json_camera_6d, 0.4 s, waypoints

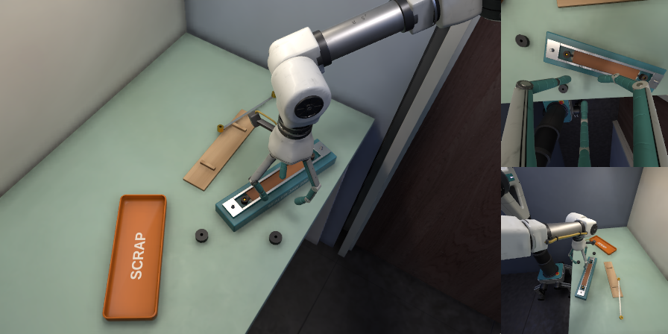R 66 49 942, -5 58 81, 91 -32 28, 63, tips 0 -38 199, 33 19 199, -33 19 200. Base. Camera 881, 5 -57 -82
{"arm": {"position": [0.066, 0.049, 0.942], "rotation": [-0.421, -0.751, 0.509, 0.906, -0.319, 0.279], "gripper": 0.063, "thumb": [0.000, -0.038, 0.199], "index": [0.033, 0.019, 0.199], "middle": [-0.033, 0.019, 0.200]}, "base": [0.000, 0.000, 0.000]}

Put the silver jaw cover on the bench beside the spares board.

{"arm": {"position": [0.073, 0.012, 0.969], "rotation": [0.515, -0.689, 0.510, 0.856, 0.447, -0.260], "gripper": 0.064, "thumb": [0.000, -0.038, 0.199], "index": [0.033, 0.019, 0.199], "middle": [-0.033, 0.019, 0.200]}, "base": [0.000, 0.000, 0.000]}
